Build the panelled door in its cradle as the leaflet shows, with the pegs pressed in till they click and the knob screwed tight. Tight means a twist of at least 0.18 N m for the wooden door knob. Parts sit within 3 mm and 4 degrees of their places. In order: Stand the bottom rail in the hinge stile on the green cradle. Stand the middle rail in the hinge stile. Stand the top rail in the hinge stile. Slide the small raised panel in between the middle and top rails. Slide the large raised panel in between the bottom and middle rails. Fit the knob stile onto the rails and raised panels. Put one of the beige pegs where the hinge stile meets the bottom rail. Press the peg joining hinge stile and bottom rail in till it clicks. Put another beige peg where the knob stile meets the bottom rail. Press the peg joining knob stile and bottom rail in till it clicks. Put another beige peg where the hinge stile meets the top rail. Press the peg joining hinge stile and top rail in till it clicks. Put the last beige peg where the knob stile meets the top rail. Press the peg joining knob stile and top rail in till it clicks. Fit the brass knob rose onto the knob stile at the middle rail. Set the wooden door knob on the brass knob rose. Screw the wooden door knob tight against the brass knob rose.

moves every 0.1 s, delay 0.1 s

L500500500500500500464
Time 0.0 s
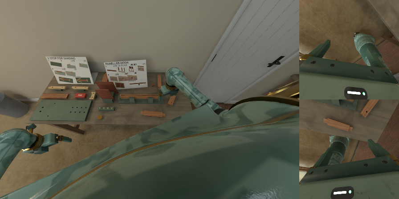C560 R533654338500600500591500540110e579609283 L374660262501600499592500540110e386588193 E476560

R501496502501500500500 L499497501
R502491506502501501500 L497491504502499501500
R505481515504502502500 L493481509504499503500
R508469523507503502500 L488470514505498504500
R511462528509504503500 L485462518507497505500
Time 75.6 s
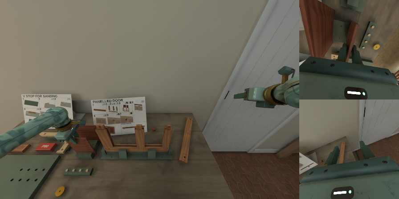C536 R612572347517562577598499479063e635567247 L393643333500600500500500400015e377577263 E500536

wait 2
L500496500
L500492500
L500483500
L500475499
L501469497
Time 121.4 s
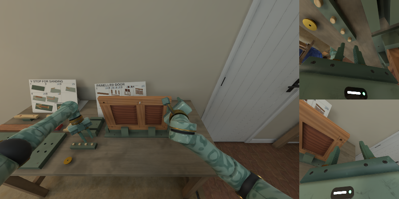C536 R538583350510529595569429515061e585609271 L407648338530591471571499571028e397580285 E500536

R562491494493509519500e520502483
R562491494494510519500e517501485
R560491494494510519500e514500488
R560491494494511518500e512498491
R561490494494512518500
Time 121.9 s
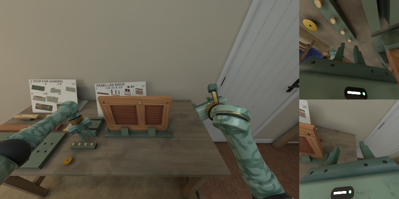C536 R567578347512543590589455509061e593609265 L406648338530591471571499571028e397580284 E500536

R563491494494512519500
R560491494494512518500
R558491494495513517500
R552492494495513516500
R547492494495512514500
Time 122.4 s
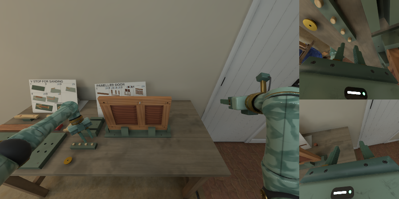C536 R601574344515557581599490489061e600605265 L407648339530591471570499571028e397580284 E500536

R534494496496509510500
R523496497498506506500
R511498498
hold
R500499500500501500500
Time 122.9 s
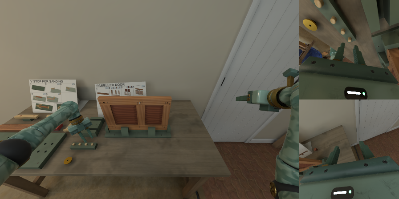C536 R612572343516562577598500480061e604601266 L406648339530591471570499571028e397580285 E500536

hold
hold
L502506498499500500500
L503513497
L505519495
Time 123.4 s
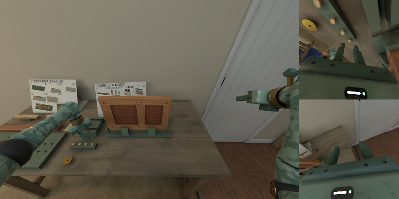C536 R612572343516562577598500479061e604601266 L407650338530591470570500571028e398581285 E500536

L506521494
L506517495
L504510497
L501505498
L500503498500500500472
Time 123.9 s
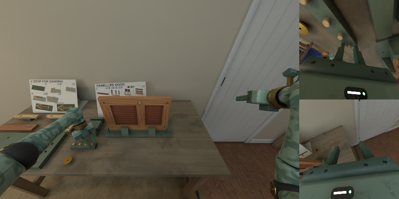C536 R612572343516562577598500480061e604601266 L410658336530591470571500571028e400584284 E500536

hold
hold
L501500500
hold
hold
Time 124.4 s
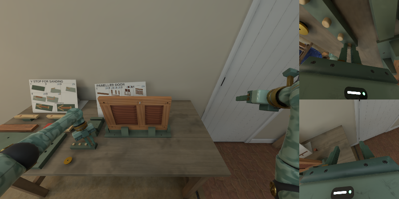C536 R612572343516562577598500480061e604601266 L410659336530590470571500571012e400585284 E500536

hold
L500496499
L500492499
L500486500
L501483501502501499500
L504484503508503499500
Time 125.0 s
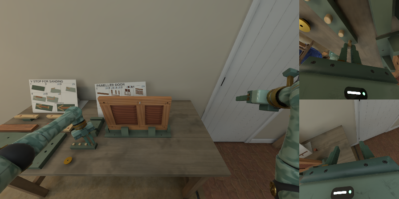C536 R612572343516562577598500480061e604601266 L410654336530591471571499570012e397584282 E500536

L507487504514504500500
L510492506519506500500
L512496508522507500500
L514498510524508502500
L514498511526509503500
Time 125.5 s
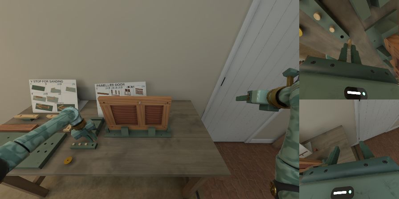C536 R612572343516562577598500480061e604601266 L415650340527596500579478558012e386585269 E500536

L514498511527509504500
L515497510527509506500
L514497510525509507500
L513497510524508508500
L514497510524507510500
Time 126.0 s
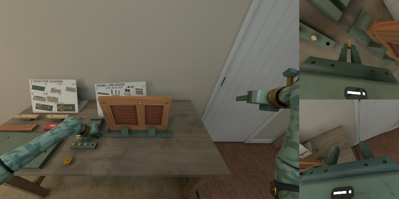C536 R612572343516562577598500480061e604601266 L422649345521591537588467533012e382588260 E500536

L515496510525507511500
L514495509525507512500
L513495508523505512500
L513495508523504513500
L513494509523504515500
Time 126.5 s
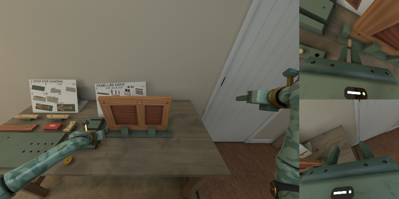C536 R612572343516562577598500480061e604601266 L430647350510570571597477509012e384595252 E500536

L511494508522503515500
L510495506519502513500e518521489
L507497504514501510500e514515493
L504498503509500507500
hold
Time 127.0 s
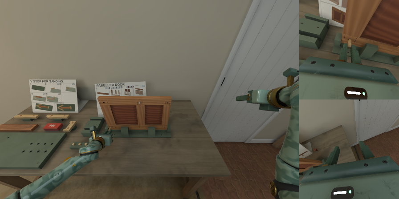C536 R612571343516562577598500479061e604601266 L435644353501545589600498500012e392606246 E500536

L500499500
hold
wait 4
L500503501
L500506502
L500510505
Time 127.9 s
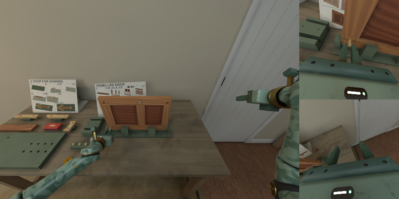C536 R612571343516562577598500480061e604601266 L435645354500543590600500500012e394608246 E500536

L500512507
L500509508
L500504508
L500501509
L499500509
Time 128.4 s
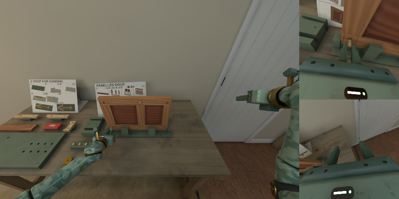C536 R612572343516562577598500480061e604601266 L435649357500543590600500500012e397609248 E500536

L499500507
L499499505
hold
hold
L500500502500500501500
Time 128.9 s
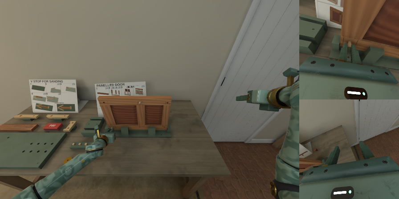C536 R612571343516562577598500480061e604601266 L435649360500543590600499500012e398609251 E500536

hold
L500500501500500500500
L499500501500500500510
L499500500500500500509
hold
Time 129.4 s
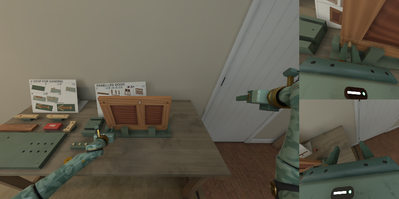C536 R612571343516562577598500480061e604601266 L435649361500543590600500500020e398609251 E500536

hold
L501499498
L501500494
L500501489
L499501488
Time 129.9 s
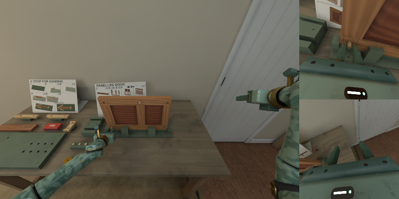C536 R612572343516562577598500480061e604601266 L435650360500544590600500500021e398609250 E500536

L499501490500500500479
hold
hold
hold
L500500501
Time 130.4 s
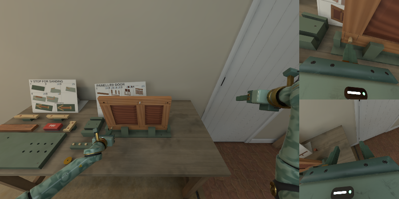C536 R612572343516562577598500480061e604601266 L435650356500544590600500500000e397610247 E500536

L500500503
L500500505
L500499508
L500499511
L500499512e502497512
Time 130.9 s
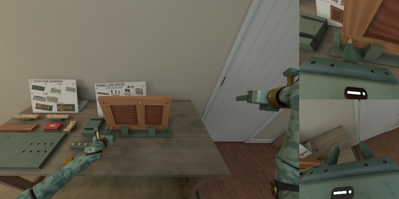C536 R612571343516562577598500480061e604601266 L435650358500544590600500500000e398610249 E500536

L500499514
L500499513
hold
L499498507
L499498502
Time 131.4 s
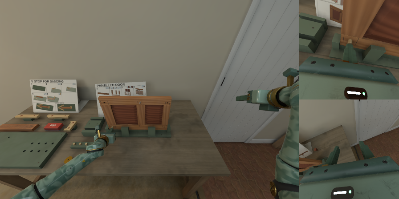C536 R612571343516562577598500480061e604601267 L435651361500544590600500500000e398609252 E500536

L499499498
L500500495
L500500494
hold
hold
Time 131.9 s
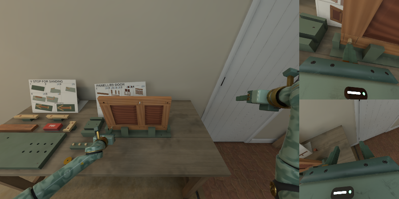C536 R612572343516562577598500480061e604601266 L435650358500544590600500500000e398609249 E500536

hold
hold
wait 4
L499498495
L499495490
L498493485499500500500
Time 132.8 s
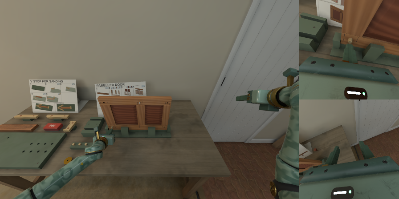C536 R612572343516562577598500480061e604601266 L435650357500544590600500500000e397609248 E500536

L497491482497500500528
L490493481491500500500
L484496483485500500500
L478499487480500500500
L475502491477500500500e475468518
